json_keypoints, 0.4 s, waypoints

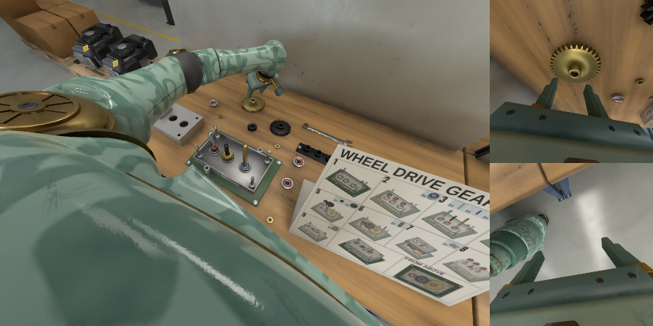R 120 -527 129, 0 -1 -100, 1 -100 1, 110. L 613 410 73, 16 41 -90, -93 38 0, 50. Base. Head 40 60. Camera 106 43 540, 38 32 -87, 64 -77 0
{"right": {"points": [120.3, -525.7, 249.4, 119.7, -461.6, 128.9, 120.6, -591.6, 129.9]}, "left": {"points": [594.1, 360.8, 180.5, 581.2, 422.6, 72.7, 645.7, 396.5, 72.5]}, "base": [0.0, 0.0, 0.000], "head": [0.699, 1.050]}

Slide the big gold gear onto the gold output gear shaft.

{"right": {"points": [120.1, -525.8, 249.5, 119.6, -461.7, 129.0, 120.5, -591.7, 130.0]}, "left": {"points": [591.2, 366.5, 138.8, 578.9, 427.5, 30.5, 643.5, 401.4, 30.8]}}
